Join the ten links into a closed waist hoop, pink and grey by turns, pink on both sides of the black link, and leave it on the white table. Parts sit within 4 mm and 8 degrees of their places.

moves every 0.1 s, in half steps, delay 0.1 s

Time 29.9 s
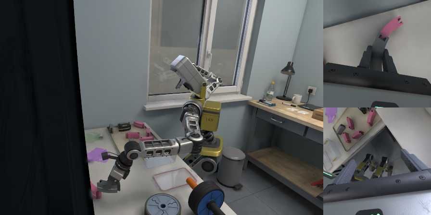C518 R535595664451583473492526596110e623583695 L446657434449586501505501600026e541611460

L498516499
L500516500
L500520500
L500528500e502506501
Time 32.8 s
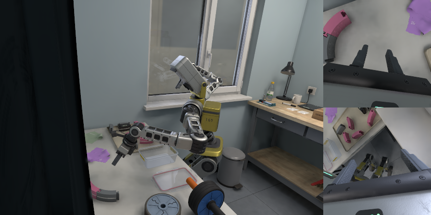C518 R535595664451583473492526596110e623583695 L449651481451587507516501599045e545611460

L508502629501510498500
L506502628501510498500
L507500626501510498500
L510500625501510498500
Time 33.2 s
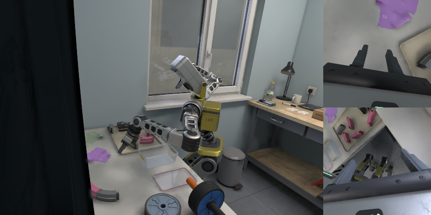C518 R535595664451583473492526596110e623583695 L450651508453588510523501597045e535609461

L509502627501510498500
L507500626503510499500
L507500626501510498500
L509500627501510498500
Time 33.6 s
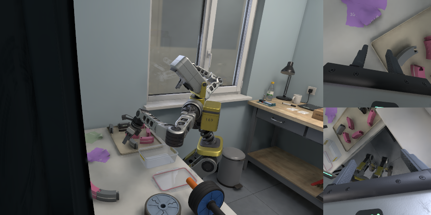C518 R535595664451583473492526596110e623583695 L452652535455588513530501595045e514606466

L509500627501510498500e390486567
L507500626501508498500e393480577
L507498626501508498500
L509500627501510498500
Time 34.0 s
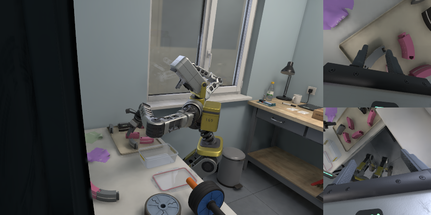C518 R535595664451583473492526596110e623584695 L454652563457589516536501593045e491603483

L509500627501510498500
L509500627500510500500
L509500627500510500500e443492618
L509500627501510498500e456490622
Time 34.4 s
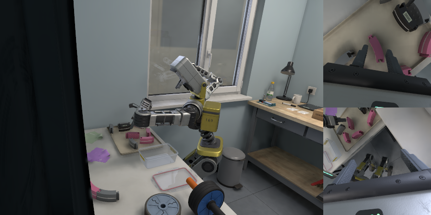C518 R535595664451583473492526596110e623583695 L456652590459589519543501590045e475601508

L509500627501510498500e468490622
L509500627501512498500
L508502623501510498500
L508508616500510500500
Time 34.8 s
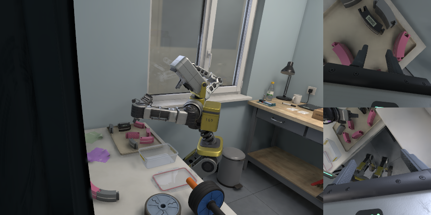C518 R535595664451583473492526596110e623584695 L458652617462590521549500587045e470600534

L508512597502508501500
L505514569502506501500
L502510540
hold
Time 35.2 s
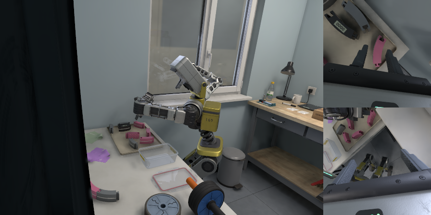C518 R535595664451583473492526596110e623584695 L459655633463590523553500585045e472602549

hold
hold
hold
L500518500
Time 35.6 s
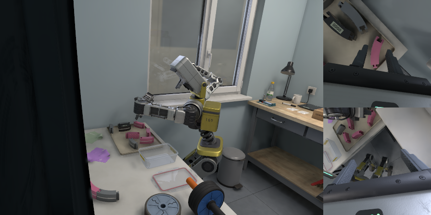C518 R535595664451583473492526596110e623584695 L459655633463590523553500585045e472602549

L500536500
L498548499
L498550499
L500546500
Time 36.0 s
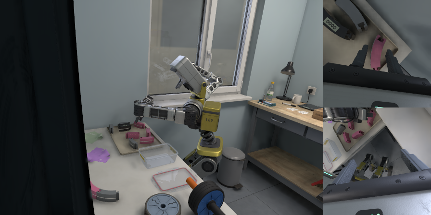C518 R535595664451583473492526596110e623584695 L459664633463590523553500585045e472607549

L500536500
L500520500
hold
hold
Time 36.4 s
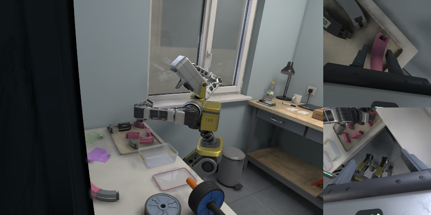C518 R535595664451583473492526596110e623584695 L459669633463590523553500585045e472610549

L500500500500500500460
L500500500500500500460
L500500500500500500463
hold
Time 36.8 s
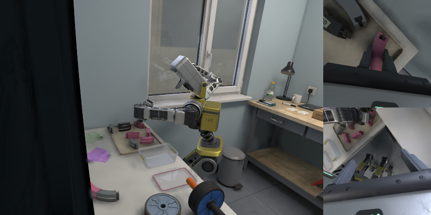C518 R535595664451583473492526596110e623584695 L459669633463590523553500585026e472610549

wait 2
L500480500
L501456498
L499426485500498500500
L497410465500494500500e496446467
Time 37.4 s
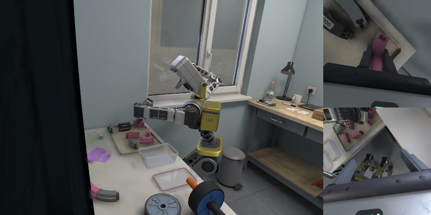C518 R535595664451583473492526596110e623584695 L459663633463590523553500585026e471605548

L494424429500488500500
L492454396498484499500
L489480379499480497500
L490492375501478498500
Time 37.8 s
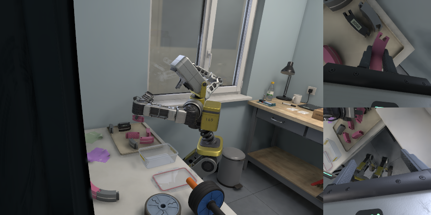C518 R535595664451583473492526596110e623583695 L457649616461590520545500589026e471599530

L491496373500478500500
L492498371498480499500
L492500371498480499500e538496390
L494500372500478500500
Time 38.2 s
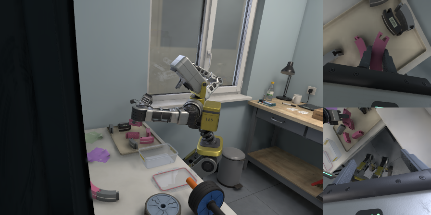C518 R535595664451583473492527596110e623584695 L456648588459590514530500595026e476599506

L497498373500478500500
L498498371498478499500
L500500372498480499500
L502500372498480499500
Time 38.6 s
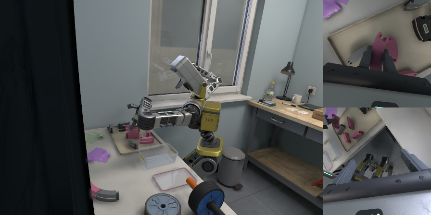C518 R535595664451583473492527596110e623584695 L455647561457590507515500599026e491601483

L504500373500478500500
L504500373500478500500
L506500373498478499500
L507500374498478499500
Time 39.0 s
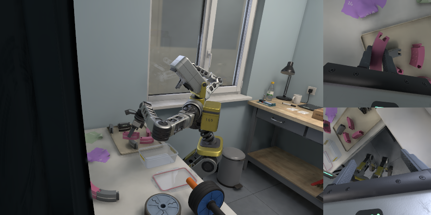C518 R535595664451583473492527596110e623584695 L456647533456590500499500600026e513605467

L510500373500478500500
L512500373500480500500e608520472
L516502373498480499500e600522482
L518502375498478499500e592522490
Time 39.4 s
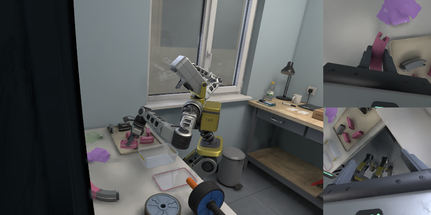C518 R535595664451583473492526596110e623584695 L458648506457590493484500599026e536610460

L518502375500478500500e581520497
L520502374500478500500
L522502375498478499500
L524502375497478501500
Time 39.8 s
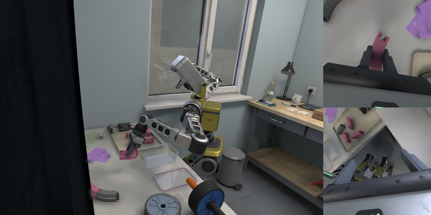C518 R535595664451583473492526596110e623584695 L462648479459590487468500595026e552613460

L525504378500478500500e546510507
L525506380500480500500e534512507
L520518387500482500500e522508505
L516528400498484499500e516502503
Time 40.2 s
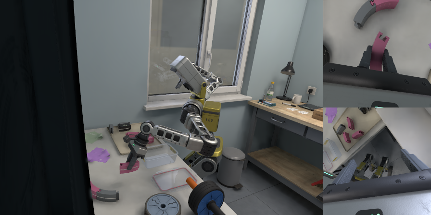C518 R535595664451583473492526596110e623584695 L468650453461590481454500589026e560614462

L511532428498488499500e506504502
L506526456497492501500
L501516479
L500504494500500500500
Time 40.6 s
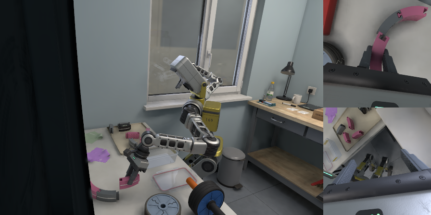C518 R535595664451583473492526596110e623584695 L470656439463590477447500585026e561615462

L499500502
hold
hold
hold
L488504498500498500500
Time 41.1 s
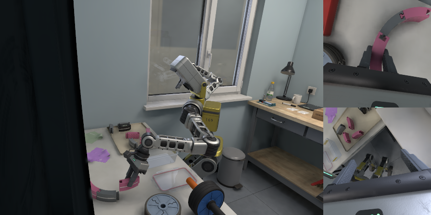C518 R535595664451583473492526596110e623584695 L470656439463590477448500585026e561615462

L478508497
L482512498498498499500
L494512500
L500516500
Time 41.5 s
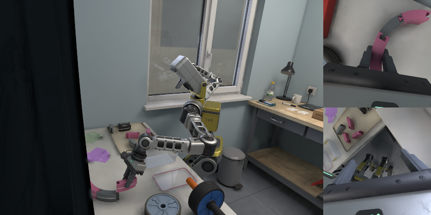C518 R535595664451583473492526596110e623584695 L466658438463590476447501584026e558614461

L503518499
L501524498
L500532500
L497536501e497512501
